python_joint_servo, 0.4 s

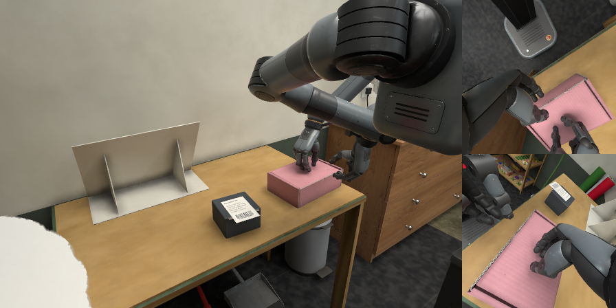R joints 83 38 -126 76 -28 34 91, 492 -64 104, -3 -22 -98, -17 96 -21, 19, tips 17 28 124, 25 65 125, 6 64 124, -13 40 66. L joints 72 15 -106 112 44 -80 -46, 378 -71 142, 82 14 -55, 54 9 83, 28, tips 17 -24 124, 26 -69 125, 6 -69 124, -13 -40 67. Torso joints 762. Base. Camera -235 615 592, 82 -40 -41, -45 -89 -3
right.servo_j([1.455, 0.665, -2.193, 1.324, -0.495, 0.587, 1.594])
right.gripper.move(0.019)
right.move_thumb(0.017, 0.028, 0.124)
right.move_index(0.025, 0.065, 0.125)
right.move_middle(0.006, 0.064, 0.124)
right.move_ring(-0.013, 0.040, 0.066)
left.servo_j([1.261, 0.270, -1.858, 1.951, 0.763, -1.402, -0.808])
left.gripper.move(0.028)
left.move_thumb(0.017, -0.024, 0.124)
left.move_index(0.026, -0.069, 0.125)
left.move_middle(0.006, -0.069, 0.124)
left.move_ring(-0.013, -0.040, 0.067)
torso.move(0.762)
base.move(0.000, 0.000, 0.000)

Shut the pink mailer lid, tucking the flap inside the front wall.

right.servo_j([1.548, 0.721, -2.205, 1.418, -0.511, 0.612, 1.649])
right.gripper.move(0.022)
right.move_index(0.026, 0.066, 0.125)
right.move_middle(0.006, 0.066, 0.125)
left.servo_j([1.262, 0.273, -1.857, 1.954, 0.764, -1.403, -0.809])
left.move_middle(0.006, -0.068, 0.124)
